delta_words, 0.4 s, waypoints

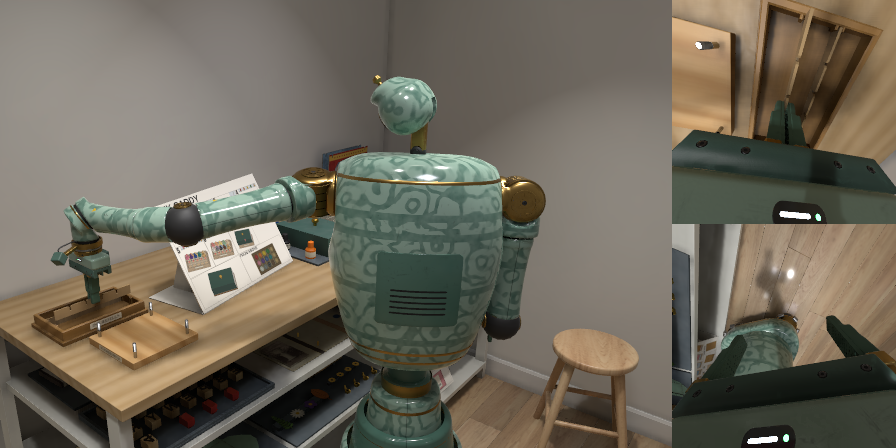R 426 917 1645, 0 100 0, 100 0 -6, 110. L -580 664 1351, 0 100 0, -78 0 62, 2. Base. Camera 1573, 1 32 95, 100 -2 0

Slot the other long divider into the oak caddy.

R right 0 tipaway 0 L down 24 tipaway 0 close 2 B500500500
